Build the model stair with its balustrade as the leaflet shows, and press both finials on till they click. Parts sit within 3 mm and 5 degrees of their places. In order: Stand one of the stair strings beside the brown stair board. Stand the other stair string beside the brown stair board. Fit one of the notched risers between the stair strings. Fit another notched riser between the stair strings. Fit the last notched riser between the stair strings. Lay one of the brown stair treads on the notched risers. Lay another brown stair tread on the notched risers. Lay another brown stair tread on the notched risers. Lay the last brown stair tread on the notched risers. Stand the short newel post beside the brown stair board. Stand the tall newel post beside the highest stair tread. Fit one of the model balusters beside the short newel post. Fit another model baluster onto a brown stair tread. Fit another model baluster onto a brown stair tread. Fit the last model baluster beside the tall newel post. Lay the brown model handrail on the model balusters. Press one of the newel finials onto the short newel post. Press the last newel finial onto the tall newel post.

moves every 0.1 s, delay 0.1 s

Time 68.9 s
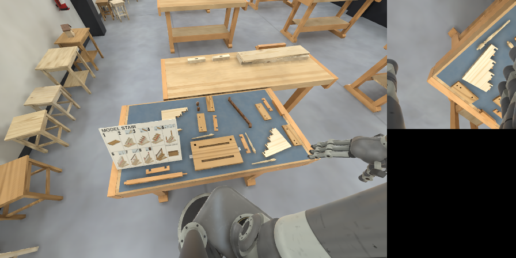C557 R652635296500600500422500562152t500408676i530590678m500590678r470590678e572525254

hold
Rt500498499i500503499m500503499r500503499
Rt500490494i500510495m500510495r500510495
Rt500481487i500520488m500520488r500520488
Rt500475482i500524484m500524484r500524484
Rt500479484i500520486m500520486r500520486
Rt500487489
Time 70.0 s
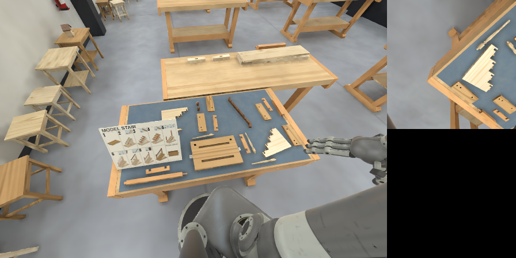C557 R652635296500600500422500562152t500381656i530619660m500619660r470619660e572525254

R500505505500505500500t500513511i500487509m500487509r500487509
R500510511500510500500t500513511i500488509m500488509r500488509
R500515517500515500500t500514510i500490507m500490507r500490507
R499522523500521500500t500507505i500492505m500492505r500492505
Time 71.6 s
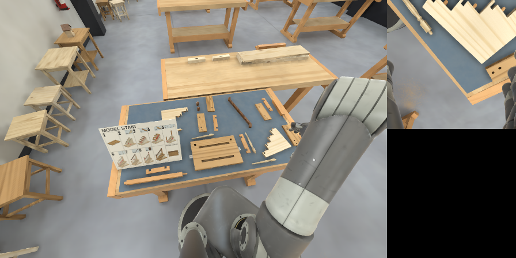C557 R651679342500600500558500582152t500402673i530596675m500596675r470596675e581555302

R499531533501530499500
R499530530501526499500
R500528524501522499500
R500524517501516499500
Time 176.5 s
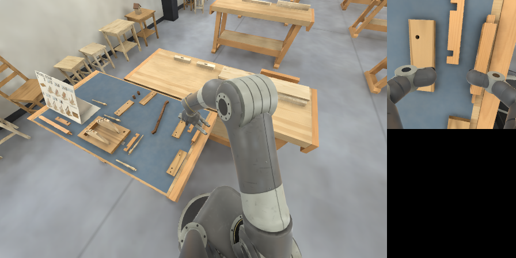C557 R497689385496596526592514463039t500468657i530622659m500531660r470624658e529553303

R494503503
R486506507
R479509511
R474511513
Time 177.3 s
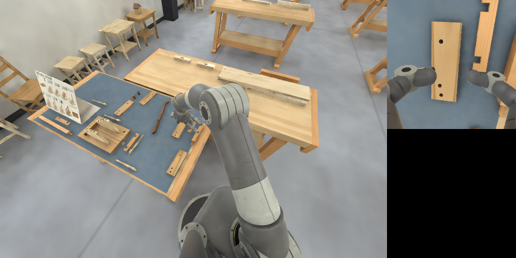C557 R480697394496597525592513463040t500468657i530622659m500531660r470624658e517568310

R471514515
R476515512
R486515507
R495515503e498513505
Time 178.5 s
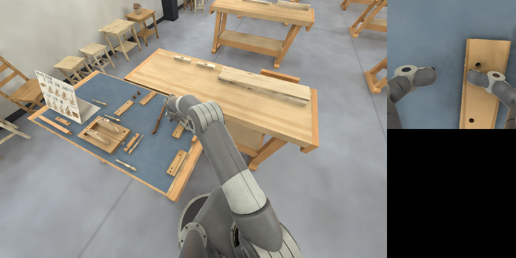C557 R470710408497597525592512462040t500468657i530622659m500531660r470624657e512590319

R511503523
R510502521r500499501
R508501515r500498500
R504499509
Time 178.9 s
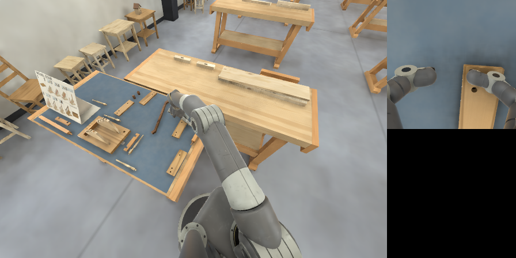C557 R475710417498597525592512462040t500468657i530622659m500531660r470625657e515597321

R502493504r500498501
R500488500r500496502
R499486498r500503496
R500488497r500503497
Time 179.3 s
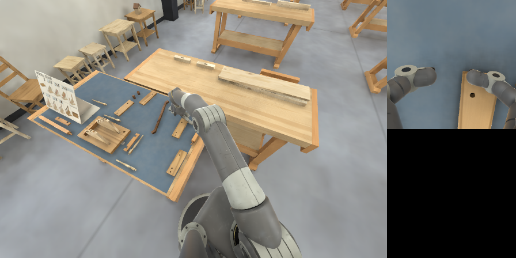C557 R475707418497597526592513463040t500468657i530622659m500531660r470617664e516594321

R500493499
hold
hold
hold
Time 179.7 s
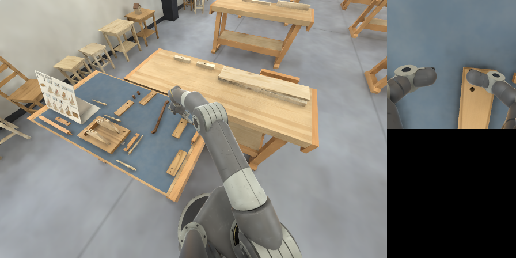C557 R475704417496597526592513463040t500468657i530622659m500531660r470616664e516592320

R504499499499500500500
R509498499498500500500
R517497500497500499500
R524497500495500499500
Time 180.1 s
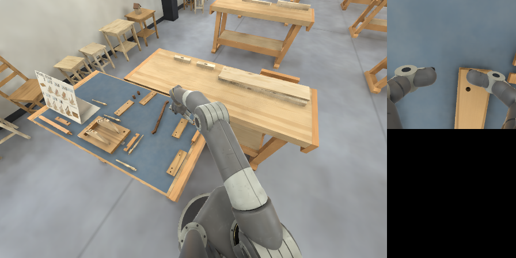C557 R479704417497597523592512463040t500468657i530622659m500531660r470616664e518591321

R531495500493501499500
R538495499491501499500
R542494499490501499500
R542495499490501499500
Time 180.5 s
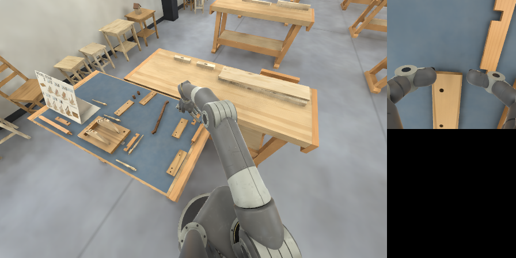C557 R495702416499599511592506460040t500468657i530622659m500531660r470616664e526592324

R536499499492500499500
R528503499493500499500
R519505499495500499500
R511507500
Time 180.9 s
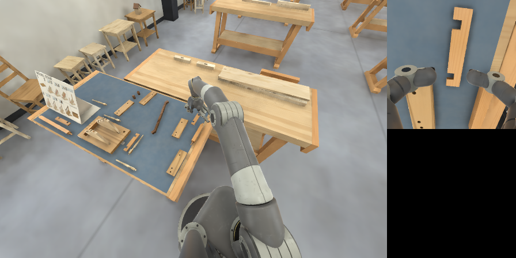C557 R508702416500600501592501460040t500468657i530622659m500531660r470616664e532597326

R505507500499500500500
R502505500
hold
hold
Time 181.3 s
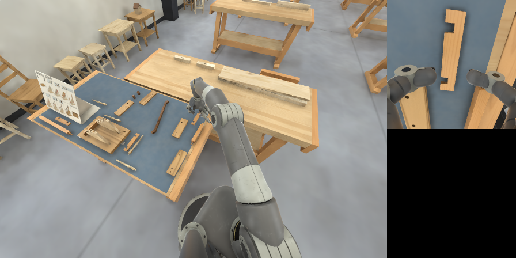C557 R509705416500600500592500460040t500468657i530622659m500531660r470616664e533599327

hold
hold
R500503500500502499500
R501507501500503499500
R501511502500504500500
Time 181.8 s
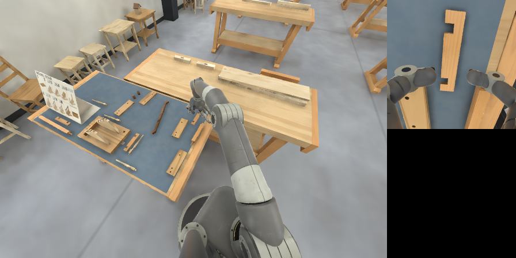C557 R509706416501600500591500458040t500468657i530622659m500531660r470616664e532600327

R502514502500504500500
R502516501
R500515500500501500500
R500514500
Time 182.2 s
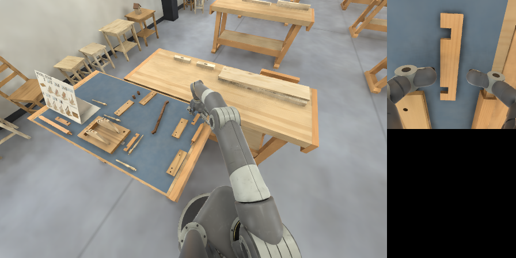C557 R510712417501600500589499454040t500468657i530622659m500531660r470616664e532607328

R500511500
R500507500
R500503500r500506495
Rr500507494
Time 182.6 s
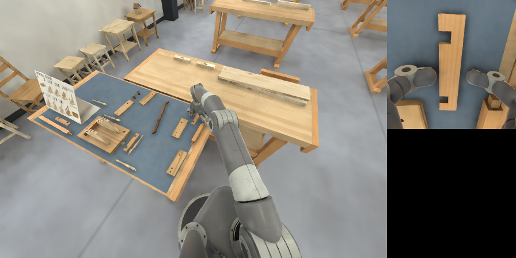C557 R510716417501600499589499454040t500468657i530622659m500531660r470617664e531610328

Rr500507494
Rr500507494
Rr500507493
Rr500505496
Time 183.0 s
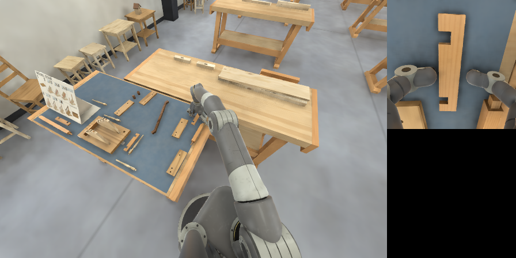C557 R510716417501600500589499454039t500468657i530622659m500530660r470622659e531609328

R500501500
Rr500502498
hold
Rt500504500i500502498m500496500
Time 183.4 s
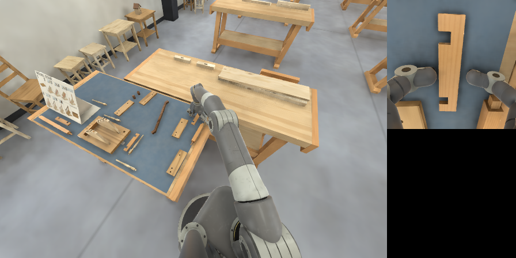C557 R510716417501600500589499454039t500468657i530622659m500530660r470625656e532609328

Rt500505500m500495500r500499500
hold
Rt500503500i500503497m500495500
Rt500502501m500496501r500501500
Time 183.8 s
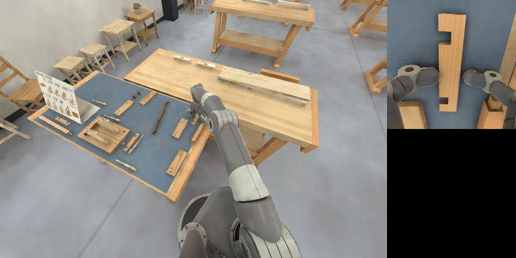C557 R510716417501600500589499454030t500472657i530621660m500525660r470624657e532609328

Rt500502501m500496501
Rt500503500m500495500
Rt500504500m500495500
Rt500499500m500499500
Rt500501499i500502498m500497498r500498502
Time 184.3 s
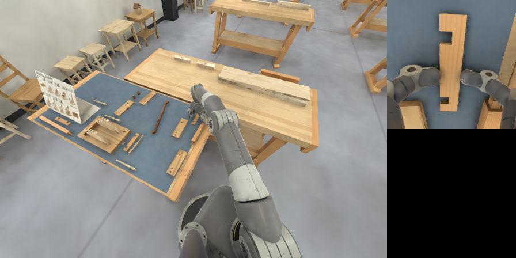C557 R510716417500600500589500454024t500474658i530621660m500521660r470625657e532609328

Rt500502498i500499501m500495497r500494505
Rt500503499i500496503r500492507
Ri500495504r500492506
Ri500494505r500493506
Rt500503499i500493505
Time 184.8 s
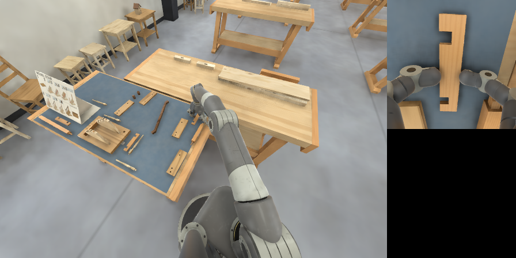C557 R510716417501600500589499454023t500474658i530619662m500520659r470618662e531609328

R500500500500500500500i500494504m500496499r500492506
R500498500t500503499i500496503r500495504
R499497501i500494504
R499494501501500502500t500503499i500493505m500495499
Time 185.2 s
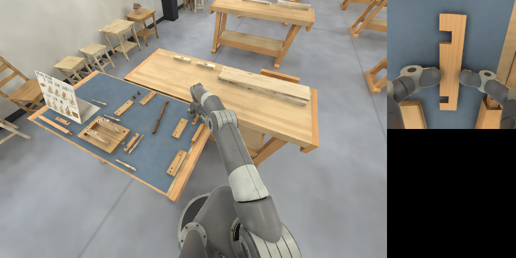C557 R510715416502600499589498454021t500475658i530614666m500519659r470614666e531609328

R500491500t500504498r500497502
R500490500i500493504m500494498r500497502
R500490500i500495503r500497502
R500483500i500495503r500496502
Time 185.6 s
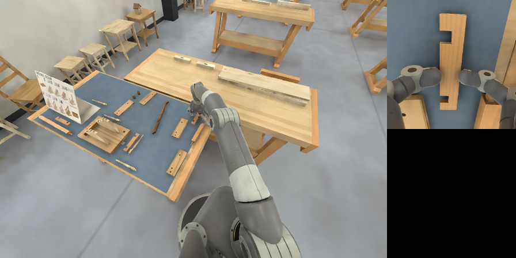C557 R510712417500600500589500454021t500475658i530606671m500519660r470610669e532605328

R501474500i500494503r500496503
R501465499i500496502r500496503
R501459499i500497502r500495503
R500452500t500504499i500496501r500501500
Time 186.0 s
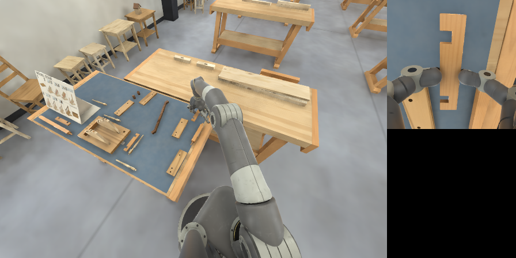C557 R510699417500600501589500454021t500475658i530600674m500519660r470607671e532594326

R500447499
R500444499i500498500r500500499
R501445499i500498501r500497502
R501448500r500495503
